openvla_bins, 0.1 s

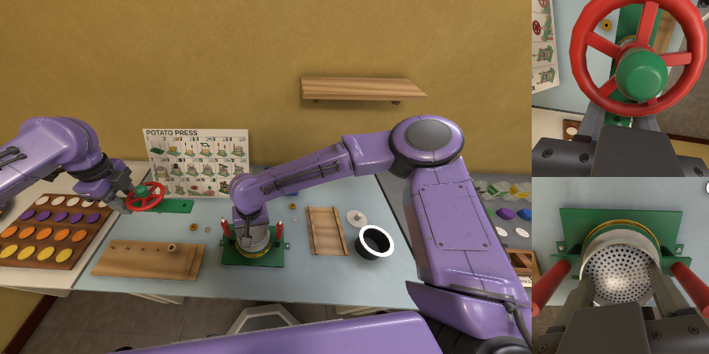R -44 172 571, 0 66 75, 99 -12 11, 72. L -366 70 476, 0 66 75, -4 75 -66, 35. Base. Head -6 49. Camera 669, 0 -66 -75

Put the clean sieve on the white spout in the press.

128 130 130 128 128 128 204 128 128 128 128 128 128 1 128 128 128 128 128
